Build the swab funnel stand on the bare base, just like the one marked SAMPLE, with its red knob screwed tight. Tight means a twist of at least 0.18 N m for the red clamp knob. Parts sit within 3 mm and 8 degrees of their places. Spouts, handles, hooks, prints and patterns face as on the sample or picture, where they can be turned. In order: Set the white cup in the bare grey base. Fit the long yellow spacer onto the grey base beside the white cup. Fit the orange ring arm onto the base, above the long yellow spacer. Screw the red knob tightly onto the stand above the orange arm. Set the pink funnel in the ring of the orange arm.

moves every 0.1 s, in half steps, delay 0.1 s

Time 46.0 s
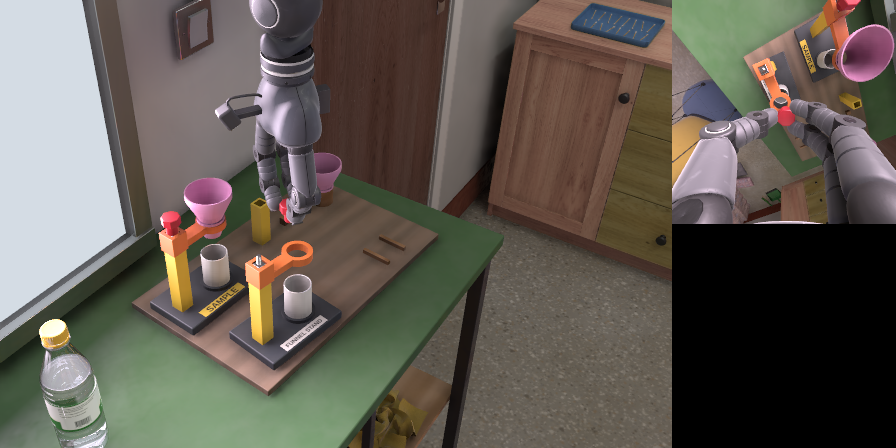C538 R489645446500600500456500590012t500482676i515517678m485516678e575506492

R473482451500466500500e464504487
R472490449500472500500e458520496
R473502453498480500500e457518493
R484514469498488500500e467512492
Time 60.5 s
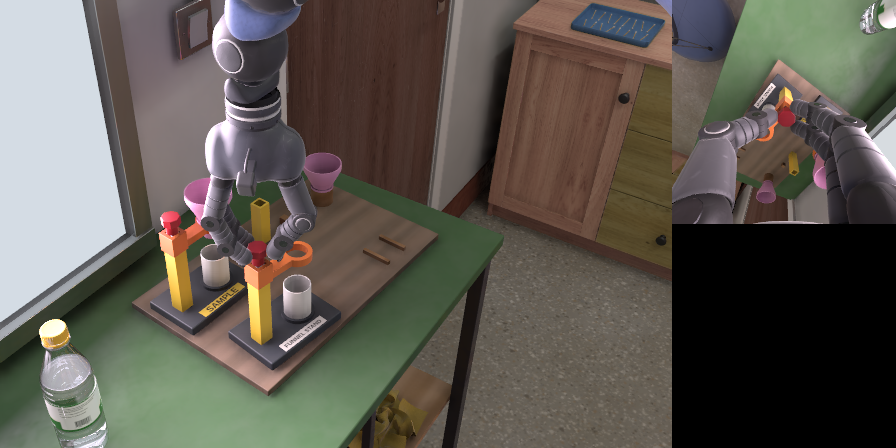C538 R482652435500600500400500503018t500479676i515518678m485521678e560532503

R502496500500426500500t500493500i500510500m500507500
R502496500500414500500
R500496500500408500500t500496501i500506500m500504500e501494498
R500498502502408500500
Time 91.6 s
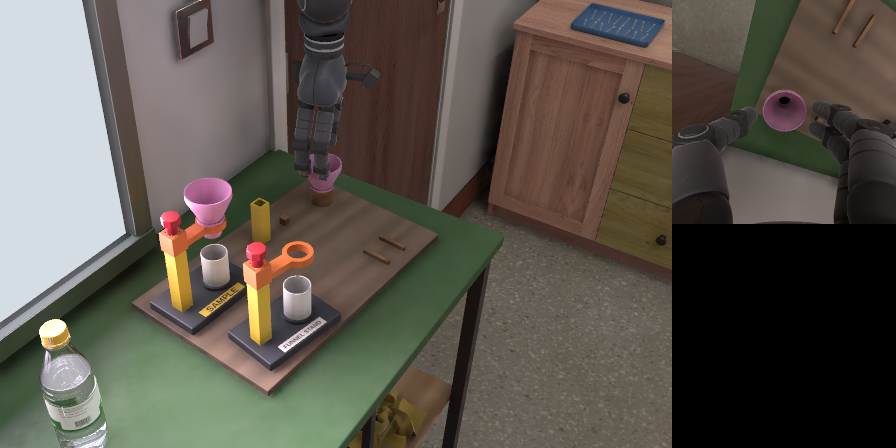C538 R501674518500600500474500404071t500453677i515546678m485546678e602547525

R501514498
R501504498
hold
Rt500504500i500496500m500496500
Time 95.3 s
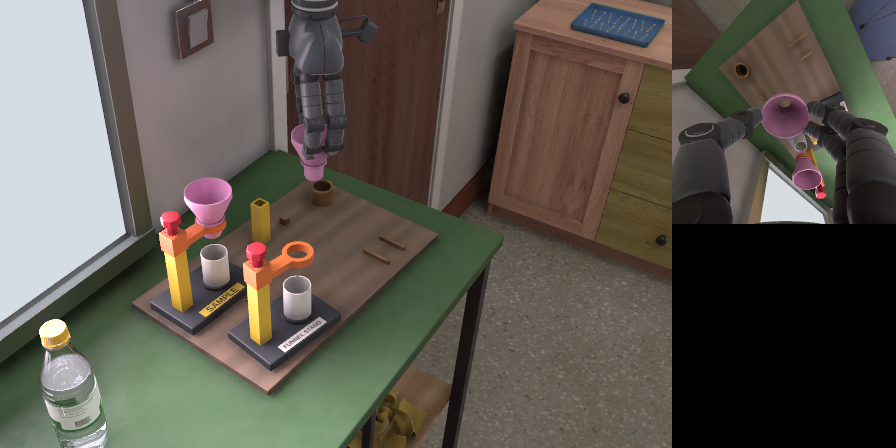C538 R497642483499600501532501405055t500461676i515538678m485538678e597519510

R491474409498464500500
R491478409500464500500
R492484411500464500500
R490490412498466500500
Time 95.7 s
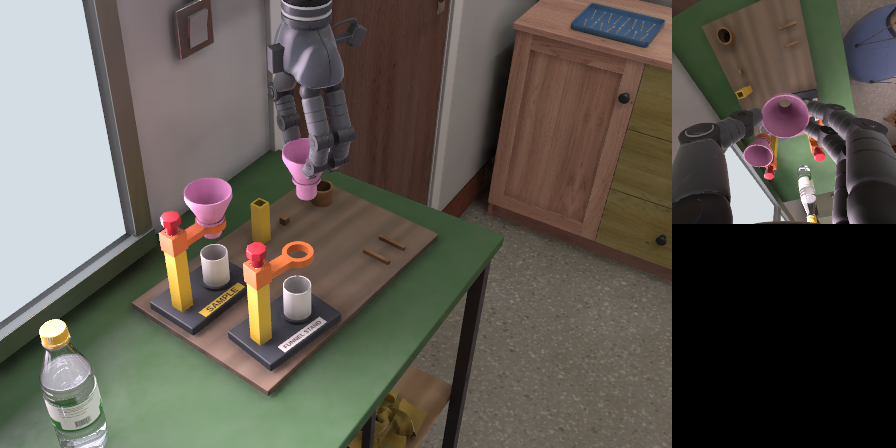C538 R495638464500600501556501417055t500461676i515538678m485538678e589511502

R492504420498472500500
R493516432498480500500
R497524457498490500500
R500524484
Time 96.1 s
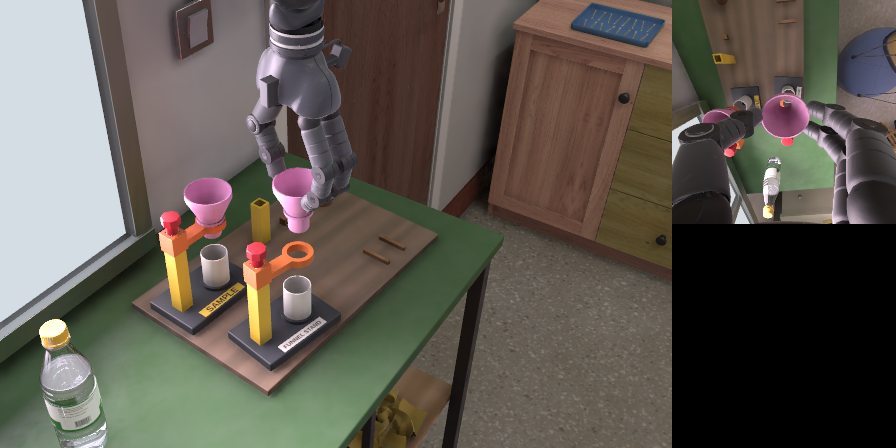C538 R493641447500600501571501430055t500461676i515538678m485538678e580508496

R501514498498500500500
hold
R501496498498500500500
hold
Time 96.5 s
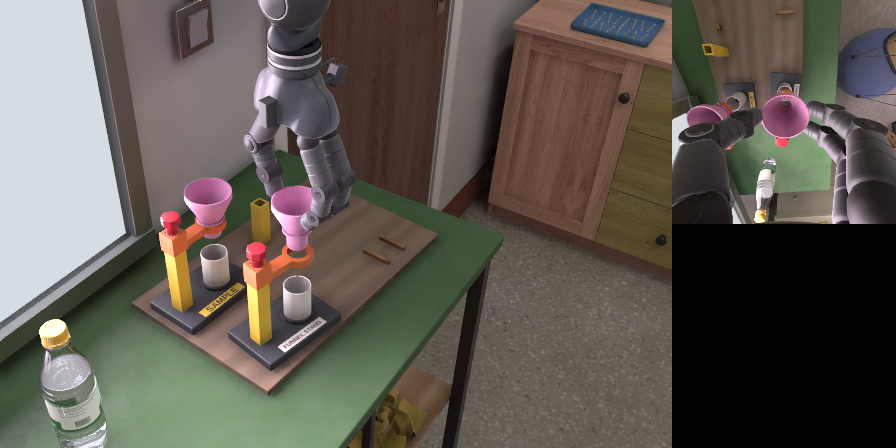C538 R493643447500600500572500430055t500461676i515538678m485538678e579509497

R501498498
R503504497498500500500
R503508497496500501500
R503510497
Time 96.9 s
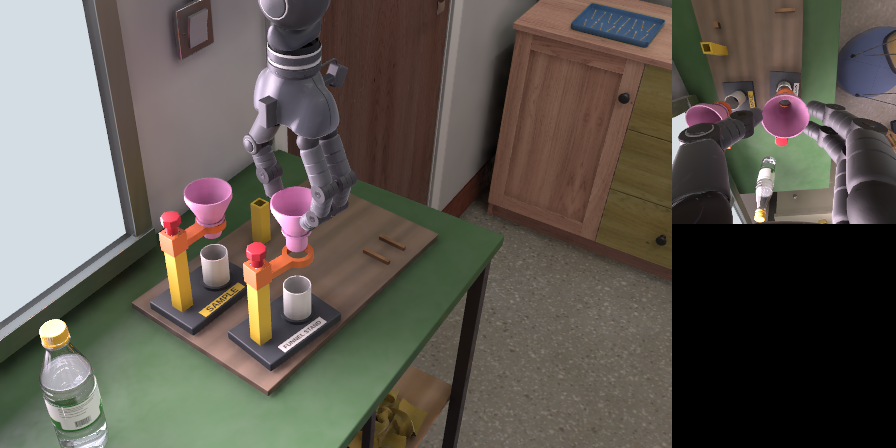C538 R493644447500600498572499430055t500461676i515538678m485538678e580511498

R503510497
R501508498
R501506498
R501504498
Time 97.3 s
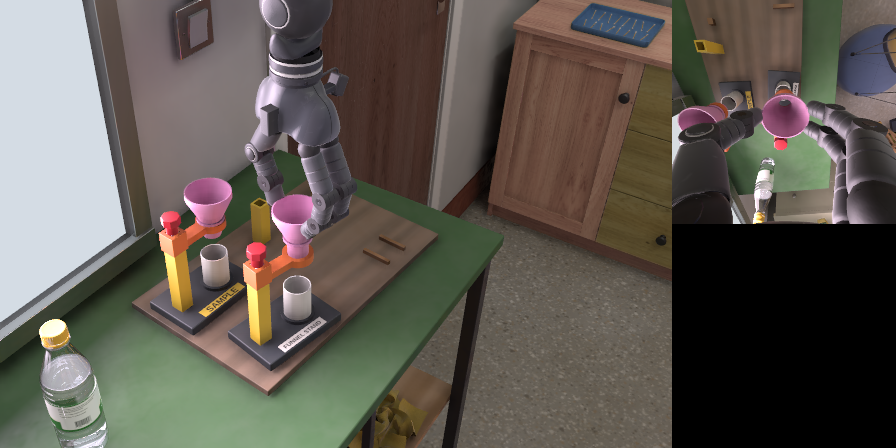C538 R493647447500600498572499430054t500461676i515538678m485538678e579512499

hold
hold
hold
R500502502
R497508505
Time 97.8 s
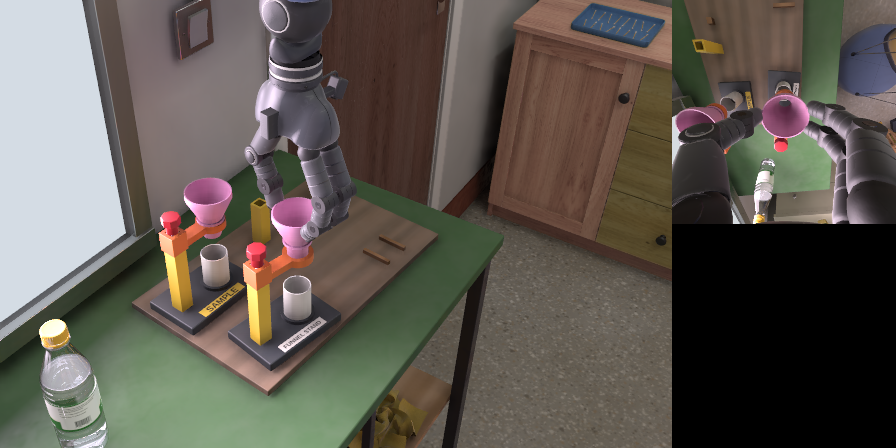C538 R493647447499600498572499430054t500461676i515538678m485538678e578512499

R497512503
R498512500
R502512500e495518512
R503510497t500509498i500492499m500492499
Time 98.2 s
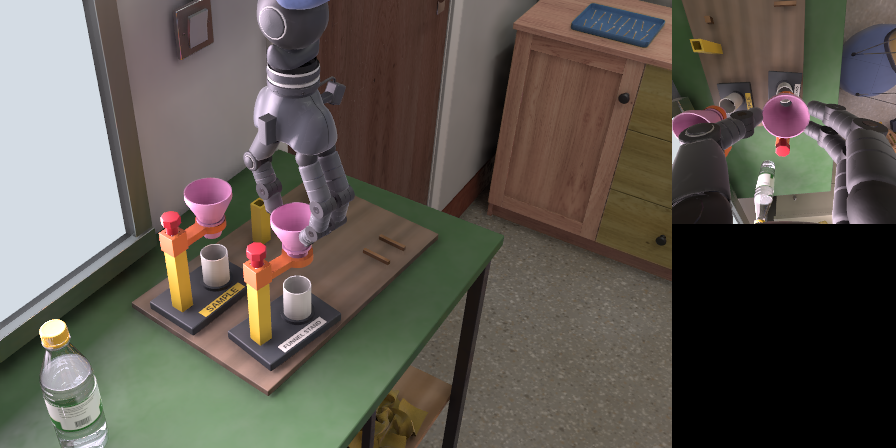C538 R492650448500600498572498430054t500462676i515539678m485538678e577514500

R501506498t500503500i500497500m500497500
Rt500499500i500501500m500501500
Rt500498500i500502500m500502500
Rt500497500i500503500m500503500
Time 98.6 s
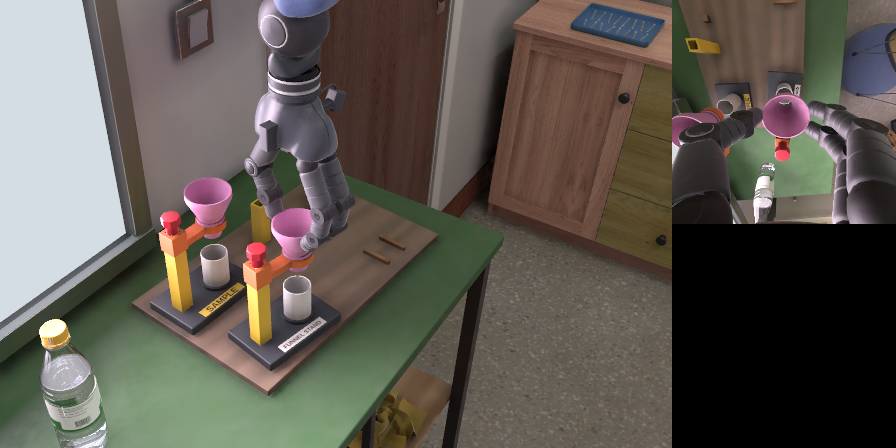C538 R492652447500600498572499430058t500460677i515541678m485540678e576515500

Rt500496500i500504500m500504500
Rt500493500i500506500m500506500
Ri500506500m500506500
Ri500502500m500503500
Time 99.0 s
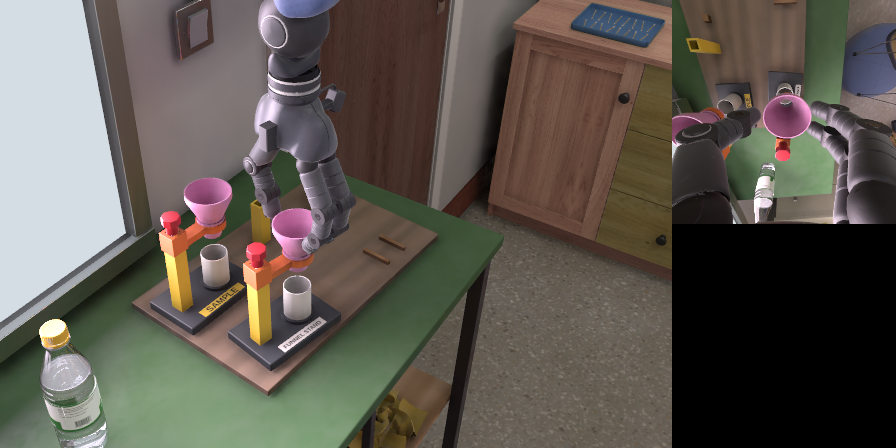C538 R492652448500600498572499430068t500455676i515545678m485545678e576515500

hold
Rm500499500
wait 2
R503486497t500494500i500504500m500505500
R503472497
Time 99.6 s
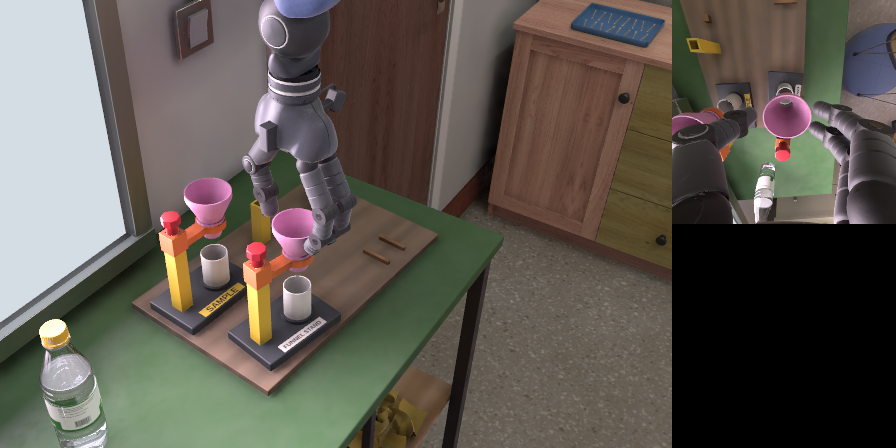C538 R492651447500600498572499430073t500452676i515547678m485547678e577515500

R503452497t500496500m500504500
R506434499i500502500
R523420500
R541418500
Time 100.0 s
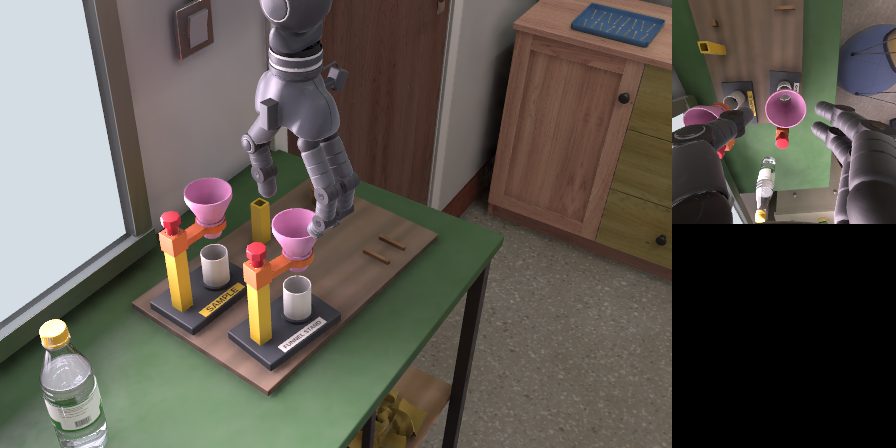C538 R494638448499600498572499430081t500448676i515551678m485551678e585509499

R554432501
R554450503
R542468502
R527480499
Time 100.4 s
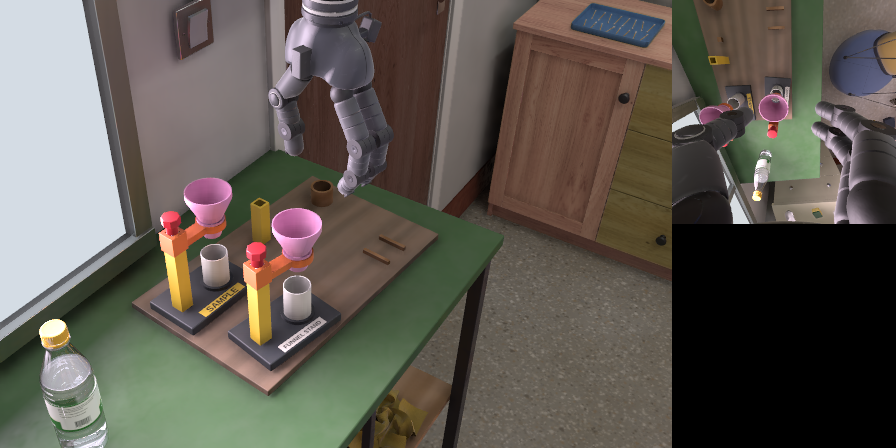C538 R505627448499600498572500430081t500448676i515551678m485551678e598507502

R512490497
hold
hold
hold
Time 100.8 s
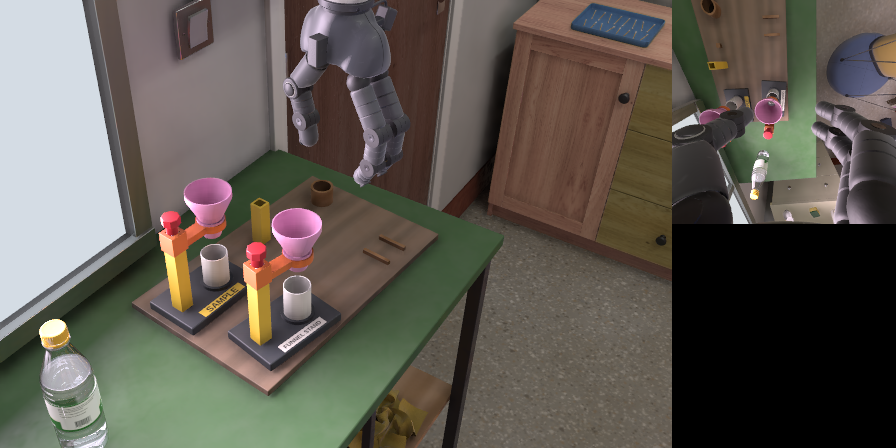C538 R506626448499600498572499430081t500448676i515551678m485551678e599507501

hold
hold
hold
hold
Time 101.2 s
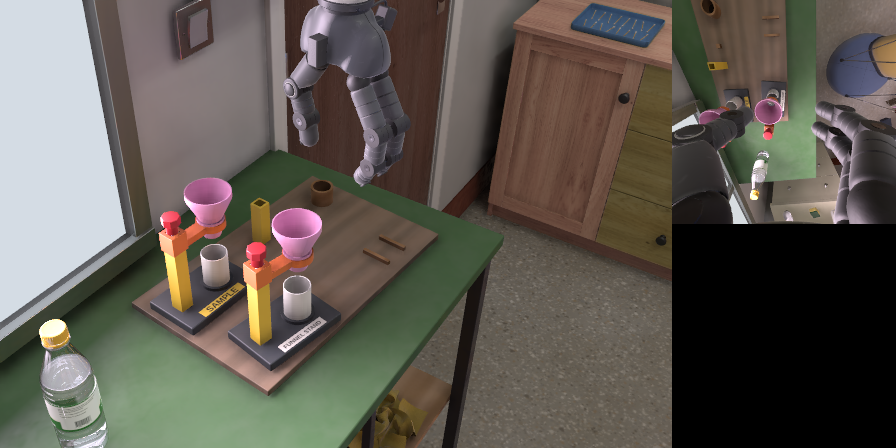C538 R506626449499600498572499430081t500448676i515551678m485551678e599507501

hold
hold
hold
hold
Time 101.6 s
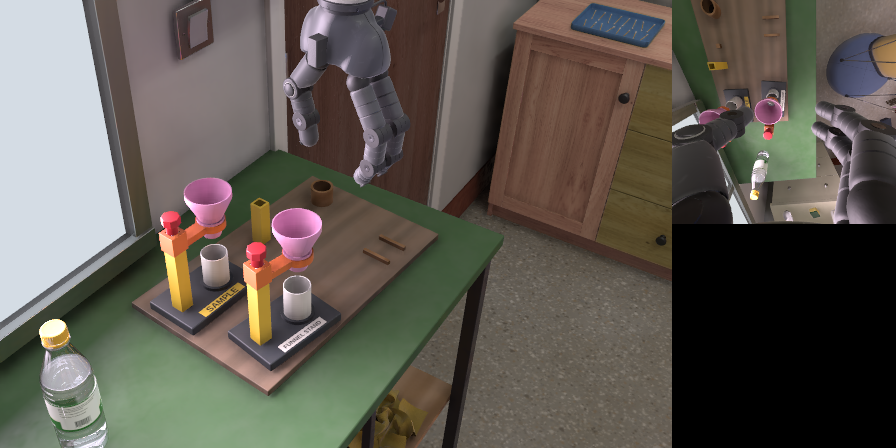C538 R506626448500600498572499430081t500448676i515551678m485551678e599507501

done
